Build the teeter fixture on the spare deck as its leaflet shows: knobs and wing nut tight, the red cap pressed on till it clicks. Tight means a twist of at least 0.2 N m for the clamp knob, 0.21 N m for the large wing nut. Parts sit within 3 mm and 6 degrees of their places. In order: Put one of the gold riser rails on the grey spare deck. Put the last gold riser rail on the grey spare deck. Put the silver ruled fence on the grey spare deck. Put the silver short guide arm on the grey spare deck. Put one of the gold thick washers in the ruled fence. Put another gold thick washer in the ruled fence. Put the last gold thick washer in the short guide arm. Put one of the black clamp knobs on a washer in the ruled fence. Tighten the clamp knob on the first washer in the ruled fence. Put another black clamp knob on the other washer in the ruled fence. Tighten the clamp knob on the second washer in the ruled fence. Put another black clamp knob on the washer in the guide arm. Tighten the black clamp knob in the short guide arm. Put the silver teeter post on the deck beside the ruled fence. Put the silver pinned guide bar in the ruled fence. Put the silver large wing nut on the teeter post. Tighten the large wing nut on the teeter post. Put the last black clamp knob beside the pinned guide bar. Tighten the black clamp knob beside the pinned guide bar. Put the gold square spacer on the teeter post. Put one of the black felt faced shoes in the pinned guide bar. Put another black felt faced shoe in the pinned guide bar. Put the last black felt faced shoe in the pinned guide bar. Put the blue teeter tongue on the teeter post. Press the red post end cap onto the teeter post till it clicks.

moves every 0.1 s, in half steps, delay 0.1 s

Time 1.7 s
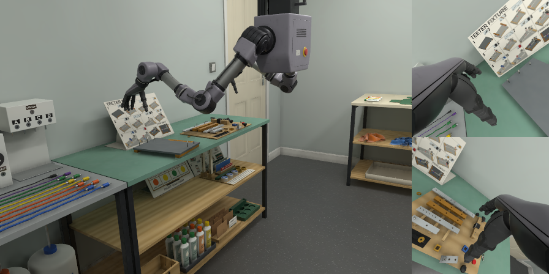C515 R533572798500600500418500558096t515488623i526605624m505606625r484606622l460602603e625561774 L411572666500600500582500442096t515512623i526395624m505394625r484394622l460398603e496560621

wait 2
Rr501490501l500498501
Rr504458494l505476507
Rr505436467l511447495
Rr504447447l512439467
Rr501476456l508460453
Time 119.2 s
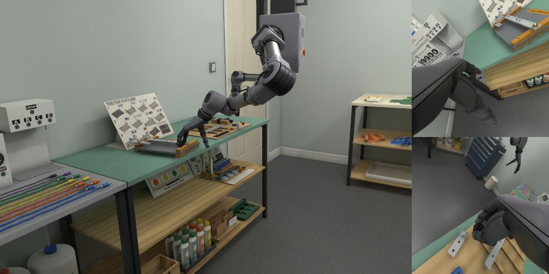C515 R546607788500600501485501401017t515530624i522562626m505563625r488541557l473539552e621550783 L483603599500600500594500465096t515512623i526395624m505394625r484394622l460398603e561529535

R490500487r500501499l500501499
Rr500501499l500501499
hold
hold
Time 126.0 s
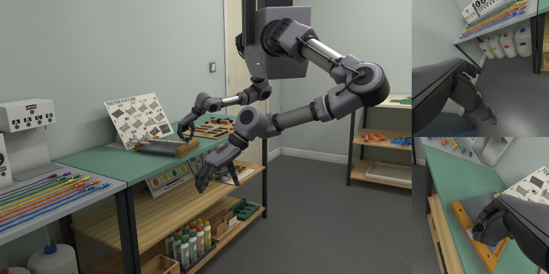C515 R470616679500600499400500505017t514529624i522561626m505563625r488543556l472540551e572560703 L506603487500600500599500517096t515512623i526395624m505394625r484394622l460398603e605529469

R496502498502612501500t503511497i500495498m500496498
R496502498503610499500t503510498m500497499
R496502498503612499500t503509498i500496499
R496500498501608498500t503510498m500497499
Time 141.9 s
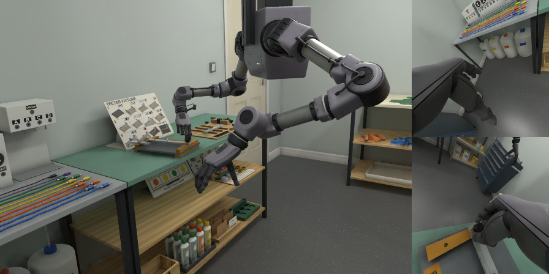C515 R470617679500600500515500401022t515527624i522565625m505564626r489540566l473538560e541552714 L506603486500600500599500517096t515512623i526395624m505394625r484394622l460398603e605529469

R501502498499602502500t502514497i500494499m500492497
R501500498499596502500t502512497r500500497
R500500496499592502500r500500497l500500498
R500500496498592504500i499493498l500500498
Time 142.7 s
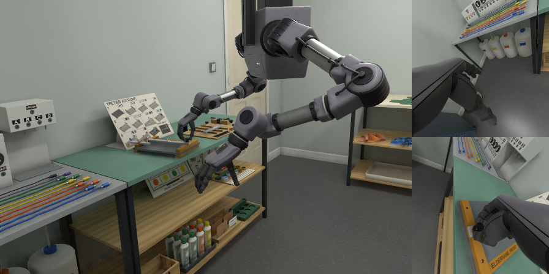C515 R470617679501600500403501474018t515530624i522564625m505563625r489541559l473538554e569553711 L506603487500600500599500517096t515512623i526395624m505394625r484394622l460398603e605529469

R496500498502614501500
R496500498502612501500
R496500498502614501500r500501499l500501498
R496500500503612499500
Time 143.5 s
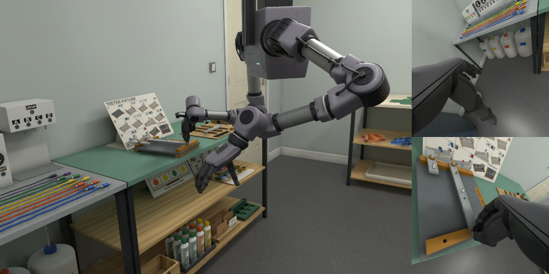C515 R469617679500600499476501597018t514530624i522563625m505563625r488543556l472539551e557582657 L506603486500600500599500517096t515512623i526395624m505394625r484394622l460398603e605529469

R498500499501512498500
hold
Rt502510497i500496499m500495498l500501500
Rt501505499i500498500m500497500
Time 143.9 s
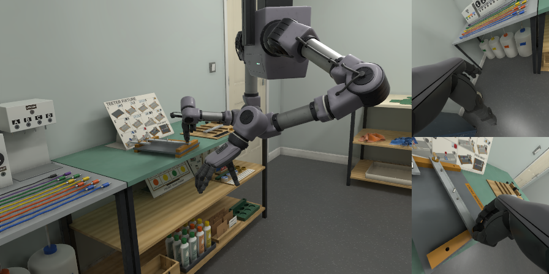C515 R469617679500600500492500600018t514530624i522563625m505563625r488543556l472539551e552582655 L506603487500600500599500517096t515512623i526395624m505394625r484394622l460398603e605529469

R498500499500498500500t500501500i500499500m500499500l500500501
Rt500499500i500500499m500500499l500499500
R500500500500496500500i500501500m500500499
R498500499500486500500t500499500i500501500m500501500
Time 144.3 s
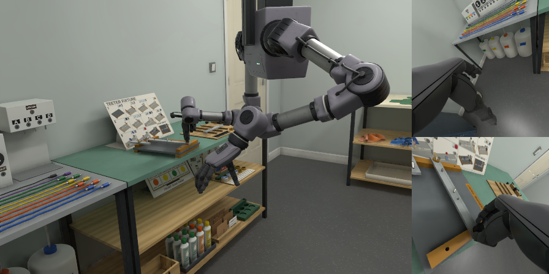C515 R469617679500600500491500600021t514528624i522564625m505564625r488543556l472539551e552582655 L506603487500600500599500517096t515512623i526395624m505394625r484394622l460398603e605529469

R498500499500458500500i500501500m500501500
R500500500500430500500t500498500i500502500m500502500
R503500499500406500500i500501500m500502499
R503500499500394500500m500501500
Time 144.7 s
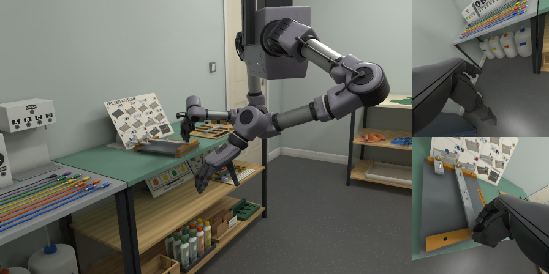C515 R469617679501600500455500589024t514527624i522566625m505566625r488543556l472539551e559581658 L506603486500600500599500517096t515512623i526395624m505394625r484394622l460398603e605529469

R504500500499388502500t501499500m500502500r500498504l500499504
R503498499499388502500i500501500r500499505
R503498499497388501500r500499505l500499506
R503498499497388501500i500502500r500499506l500499505
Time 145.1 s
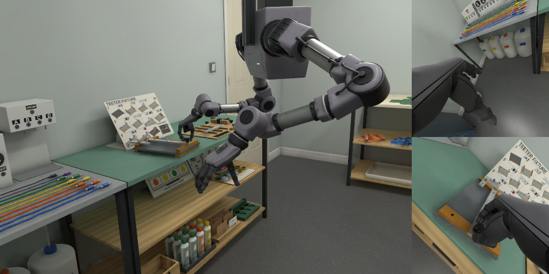C515 R469617678501600502404500526026t515526624i522567625m505568625r488541560l473538554e573572682 L506603487500600500599500517096t515512623i526395624m505394625r484394622l460398603e605529469

R504498502497388501500r500499505
R504500502498392499500t500499500l500500502
R501500503498400499500r500500502l500500501
R500500504496406498500
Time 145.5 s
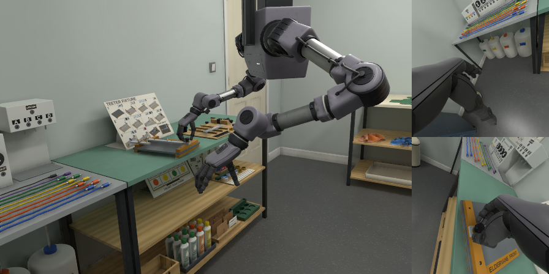C515 R470617679500600502415501448027t515526624i522568625m505568625r489540565l473537559e566549715 L506603487500600500599500517096t515512623i526395624m505394625r484394622l460398603e605529469

R500500504498406499500
R498498504498406499500
R500498500499402497500
R500496500499396497500
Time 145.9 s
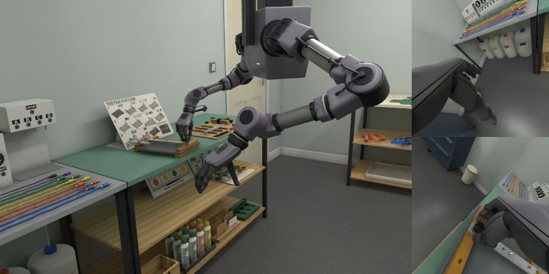C515 R470617679499600501468501405028t515525624i522568625m505568625r489540566l473537559e551540723 L506603487500600500599500517096t515512623i526395624m505394625r484394622l460398603e605529469

R500496500497396497500
R500498500499412497500
R500500500501438498500
R500500500501470498500
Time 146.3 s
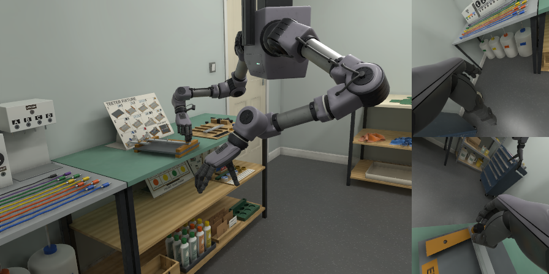C515 R470617679498600500535500406028t515525624i522568625m505568625r489540566l473537559e539555711 L506603486500600500599500517096t515512623i526395624m505394625r484394622l460398603e605529469

hold
hold
hold
R500500500501502498500t500503500i500499500m500497500
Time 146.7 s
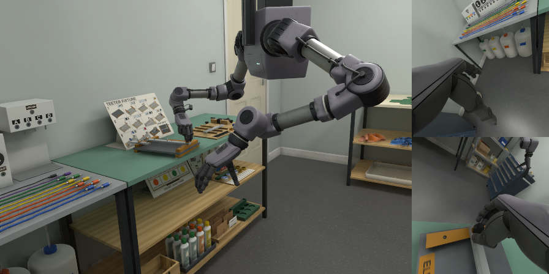C515 R470617679499600500542500409028t515525624i522568625m505568625r489540566l473537559e536558707 L506603487500600500599500517096t515512623i526395624m505394625r484394622l460398603e605529469

Rt500504500i500497500m500495500
R500500500500504500500t500504500
R500500500500512500500t500504500i500497500m500496500
R502500501500538500500t500499500i500497500
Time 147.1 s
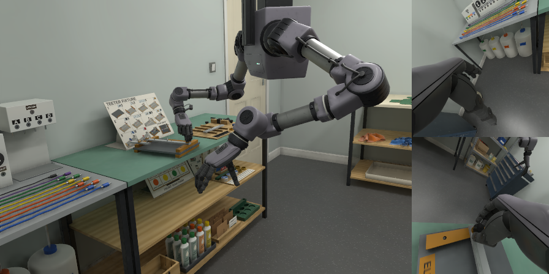C515 R470617679500600500539500408022t515528624i522566625m505564625r489540566l473537559e536558708 L506603487500600500599500517096t515512623i526395624m505394625r484394622l460398603e605529469

R500500500500566500500i500497501m500499500
R502500501500590500500t501503499i500501500m500498499
R500502500500604500500t501509498i500499499m500496498r500500498l500500499
R501502498499602502500t501514496i500496498m500493497r500500497l500500497
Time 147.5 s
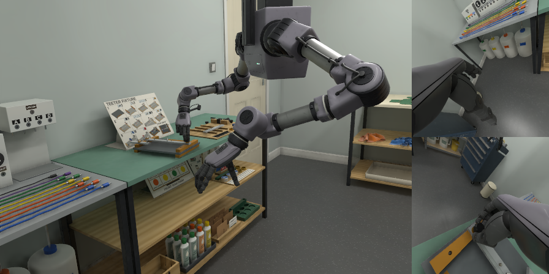C515 R470617679501600501487501401021t515528624i522565625m505564626r489540566l473537559e544548718 L506603487500600500599500517096t515512623i526395624m505394625r484394622l460398603e605529469

R501500498499596502500t501514497i500495499m500492497
R500498496498594504500r500500497
R500498496498590504500t501511497m500491497r500500497l500500498
R498500495501594503500l500500498
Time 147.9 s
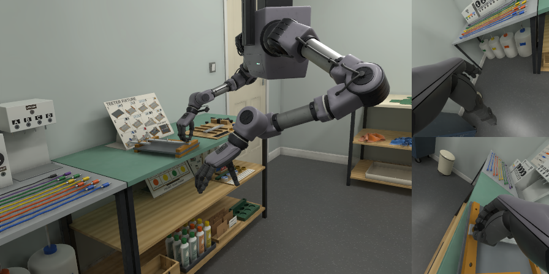C515 R470617679501600500425501434018t515531624i522563625m505564625r489540562l473537556e557540723 L506603487500600500599500517096t515512623i526395624m505394625r484394622l460398603e605529469

R497500497501602503500r500500497l500500498
R497500497501612503500t502512497l500501498
R496500500501614503500
R496500500502616501500r500501498l500501498
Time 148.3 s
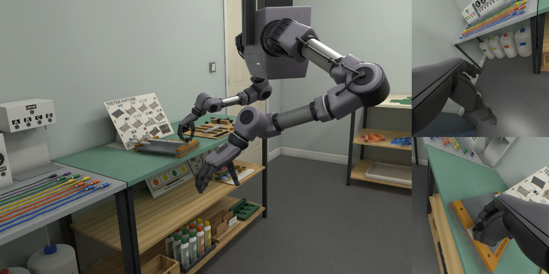C515 R470617679500600499400500505018t515530624i522563625m505563626r489540559l473538554e572560703 L506603487500600500599500517096t515512623i526395624m505394625r484394622l460398603e605529469

R497500501503612499500
R496500500503614499500
R497500501503612499500t501513496m500493497r500501498l500501499
R497500501503608499500
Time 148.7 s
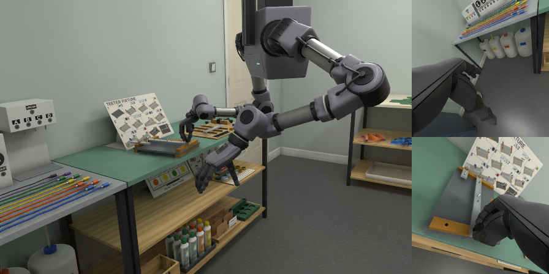C515 R469617679500600499436501577017t515530624i522563625m505563625r488541557l473538552e568578669 L506603486500600500599500517096t515512623i526395624m505394625r484394622l460398603e605529469

R497500501503590499500
R500498500503568499500
R500498500501534498500
R500500500501512498500t502512497i500498499r500501500l500501499
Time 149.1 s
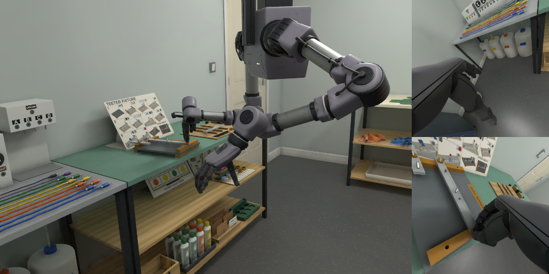C515 R469617679499600500490500599017t515531624i522563625m505564626r488542556l472539551e554582655 L506603486500600500599500517096t515512623i526395624m505394625r484394622l460398603e605529469

Rt501508498i500499499m500494497
Rm500494498
Rt500505499i500499500m500496499
Rt500501500i500499500m500499500
R499498502500498500500t500499500i500500501m500500499
R499500502500496500500i500501500m500501500
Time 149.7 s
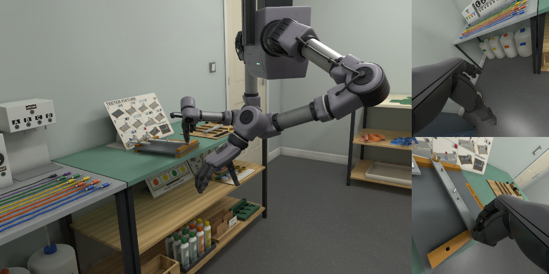C515 R469617679500600500491500600019t515530624i522564625m505564626r488543556l472540550e552582654 L506603487500600500599500517096t515512623i526395624m505394625r484394622l460398603e605529469

R500500500500486500500
R501500498500458500500t500500499i500502499m500502500
R501500498500430500500t500498500i500503500m500503500
R503500499500406500500t500497500i500502500
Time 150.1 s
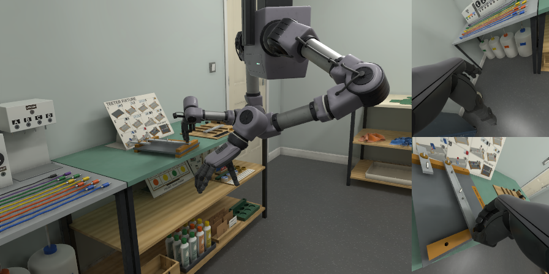C515 R469617679500600500470500595022t515528624i522565624m505566626r488543556l472540550e556582656 L506603486500600500599500517096t515512623i526395624m505394625r484394622l460398603e605529469

R502500501500394500500
R502500501499390502500m500501500r500498503l500498503
R503498499499388502500i500501500r500499505l501497505
R504498500497386501500r500499505l501498506
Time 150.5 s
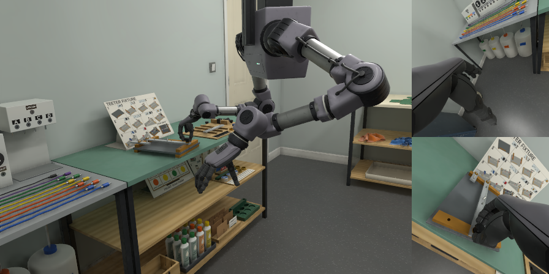C515 R469617679501600501412500547026t515526624i522567625m505568626r488542557l472539552e571576674 L506603487500600500599500517096t515512623i526395624m505394625r484394622l460398603e605529469

R504498500497386501500r500499506l500499505
R502498501497388501500r500499505l500500504
R503500499497390501500r500499504
R502500501496398498500
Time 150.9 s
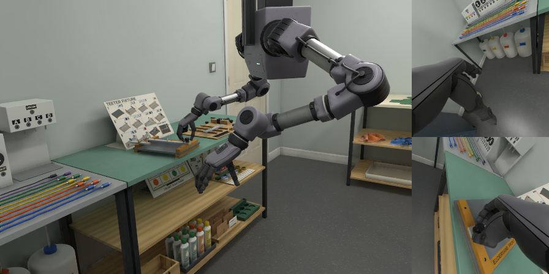C515 R470617678500600502406500466027t515526624i522568625m505568626r489540564l473537558e570555709 L506603487500600500599500517096t515512623i526395624m505394625r484394622l460398603e605529469

R501500503498404499500l500500501
R498498504498406499500r500500501
R498498504499408497500
R499496502498402499500
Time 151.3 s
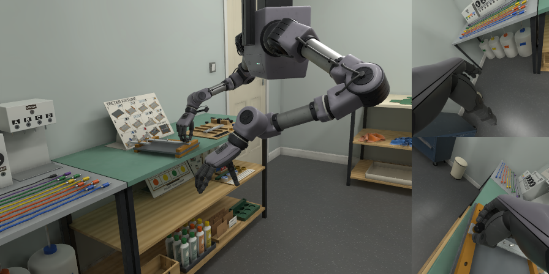C515 R470617679500600502452501412027t515526624i522568625m505568626r489540566l473538559e554539724 L506603487500600500599500517096t515512623i526395624m505394625r484394622l460398603e605529469

R500498500496396498500
R500498500497396497500
R499498497499414497500
R500498500501440498500
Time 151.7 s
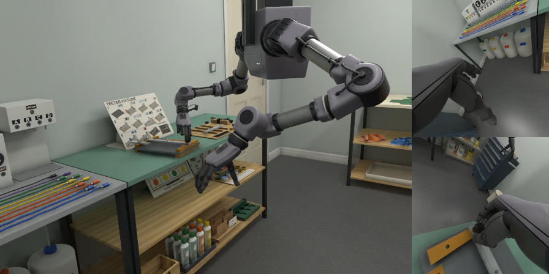C515 R470617679499600500523500403027t515526624i522568625m505568626r489540566l473538560e541552715 L506603486500600500599500517096t515512623i526395624m505394625r484394622l460398603e605529469

R500500500501470498500
R499500502501490498500
hold
hold
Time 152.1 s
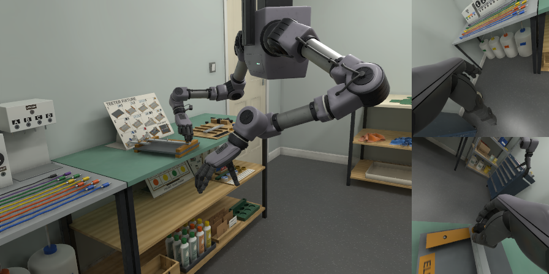C515 R470617679499600500542500409027t515526624i522568625m505568626r489540566l473538560e536558707 L506603487500600500599500517096t515512623i526395624m505394625r484394622l460398603e605529469

R500500500501502498500t500503500i500499500m500496499
R500500500500504500500t500504500i500497500m500494499
R500500500500506500500i500497501
R500500500500512500500t500504500m500496500
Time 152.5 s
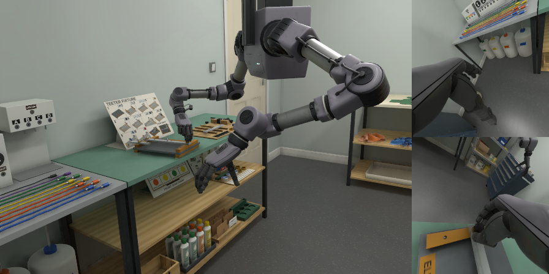C515 R470617679500600500540500409022t515528624i522566625m505564625r489540566l473538560e536558707 L506603487500600500599500517096t515512623i526395624m505394625r484394622l460398603e605529469

R501500498500536500500t500499500i500496500m500501500
R503500499500564500500t501504499i500499499m500499499
R503500499500588500500t501509498i500498499m500498499r500500497l500500498
R501502498500604500500t501511497m500495498
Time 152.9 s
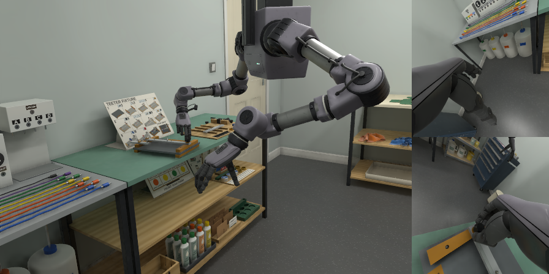C515 R470617679500600501508501400020t515529624i522564625m505564625r489540566l473538559e541553714 L506603487500600500599500517096t515512623i526395624m505394625r484394622l460398603e605529469

R501500498499604502500t501510497i500497499m500494498r500500497l500500497
R499500497499598502500t501510497i500496499m500493498r500500497
R499500497498594504500t501510497i500495498m500492497r500500497l500500498
R500500496498594504500i500495499l500500498
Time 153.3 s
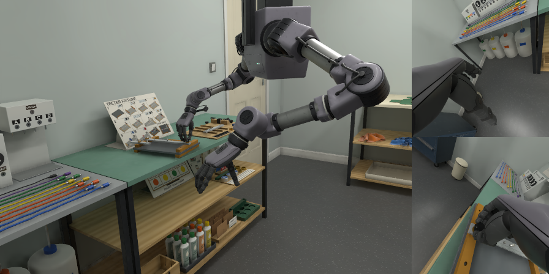C515 R470617679501600501438502422018t515531624i522563625m505564625r489540562l473538556e553539724 L506603487500600500599500517096t515512623i526395624m505394625r484394622l460398603e605529469

R499500497499596502500t501512497m500492497r500500497l500500498
R497500497501602503500l500500498
R496500498501610503500
R496500498502612501500r500501498l500501498
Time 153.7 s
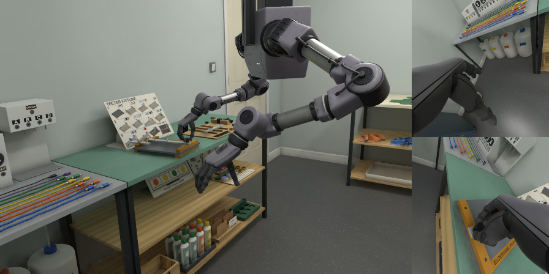C515 R470617678501600500401500484017t515531624i522563625m505564625r489540559l473538554e569554710 L506603487500600500599500517096t515512623i526395624m505394625r484394622l460398603e605529469

R496500500502612501500
R497500501503612499500
R497500501503614499500r500501499l500501499
R497500501503614499500
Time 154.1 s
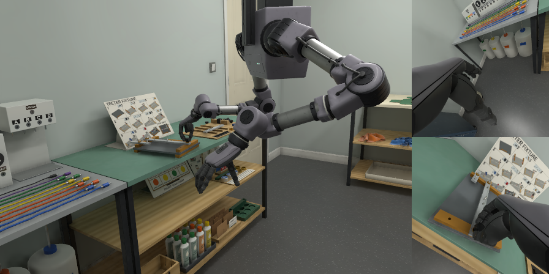C515 R469617679500600499421501562017t515531624i522562625m505564625r488541557l473538552e572575677 L506603486500600500599500517096t515512623i526395624m505394625r484394622l460398603e605529469

R499500502503608499500
R499500502503590499500r500501499l500501499
R500500500503566499500
R500498500503536499500
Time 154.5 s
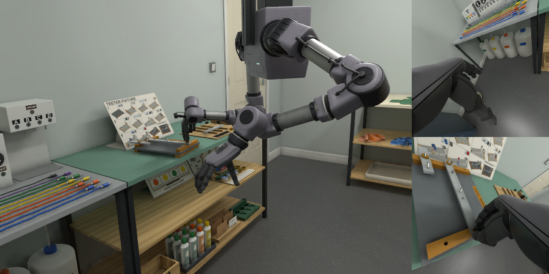C515 R469617679499600499482501598017t515531624i522562625m505564625r488543556l472540551e557582657 L506603486500600500599500517096t515512623i526395624m505394625r484394622l460398603e605529469

R500500500501512498500t501511497i500497499
R500500500t500508498i500499500m500494498
hold
hold
Rt500507498m500495498
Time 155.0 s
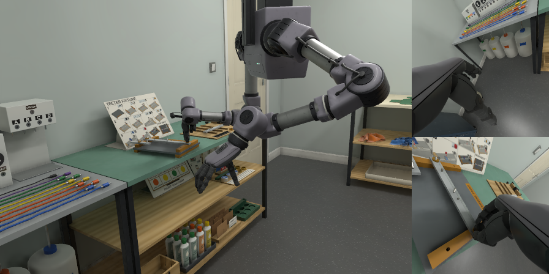C515 R469617679500600500492500600018t515530624i522563625m505564625r488543556l472540551e552582654 L506603487500600500599500517096t515512623i526395624m505394625r484394622l460398603e605529469

R500500500500498500500t500503499i500499499m500497499
R500500500500496500500t500499500i500501500m500500499
R500500500500490500500m500501500
R500500500500464500500i500501500
R500500500500434500500t500499500i500501500m500501500
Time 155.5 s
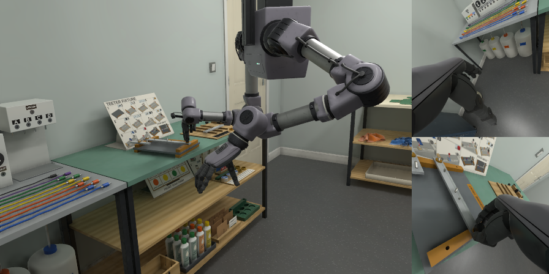C515 R469617679500600500485500599020t515529624i522564625m505565625r488543556l472540551e553582655 L506603486500600500599500517096t515512623i526395624m505394625r484394622l460398603e605529469

R504500500500410500500t500498500i500502500m500502500
R504500500500396500500t500497500i500503500m500503500
R503500499500388500500
R503498499499388502500i500502500r500499503l500499502
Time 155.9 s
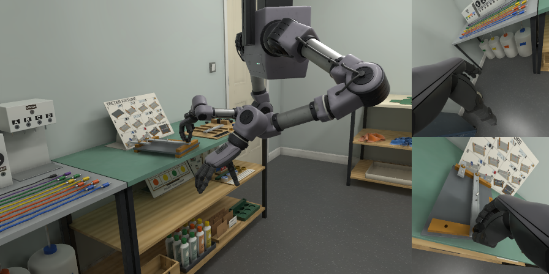C515 R469617679501600501426500567025t515527624i522566625m505568625r488543556l472540551e567579666 L506603487500600500599500517096t515512623i526395624m505394625r484394622l460398603e605529469

R503498499499386502500r500499505l501498505
R503498499497388501500r500499505l501498506
R502498501496388500500i500501500r500499506l500499505
R502498501496390500500r500499505l500500504
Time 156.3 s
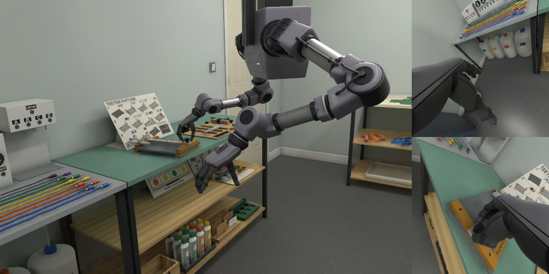C515 R470617678500600501401501489027t515526624i522568625m505568625r488542561l473538556e573563698 L506603487500600500599500517096t515512623i526395624m505394625r484394622l460398603e605529469

R501500503498398499500r500499504
R501500503498404499500
R501500503498404499500r500499501
R498498504498408499500
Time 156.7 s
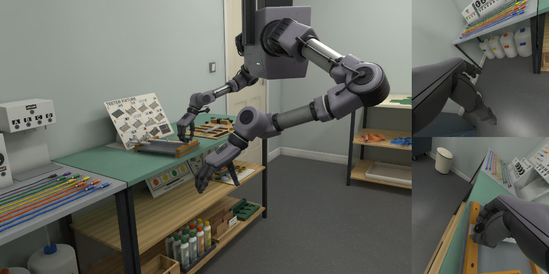C515 R470618679500600502435501424028t515526624i522568625m505568625r489541565l473538559e558542722 L506603487500600500599500517096t515512623i526395624m505394625r484394622l460398603e605529469

R499496502498404499500
R500496500496398498500
R500498500496394498500
R499498497499408497500
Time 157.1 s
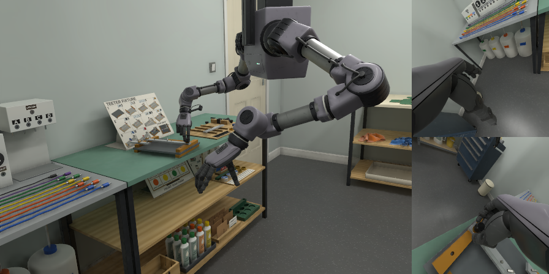C515 R471617679499600500502500400028t515526624i522568625m505568625r489540566l473538559e546546719 L506603487500600500599500517096t515512623i526395624m505394625r484394622l460398603e605529469

R498498499501432498500
R499500502501464498500
R499500502
hold
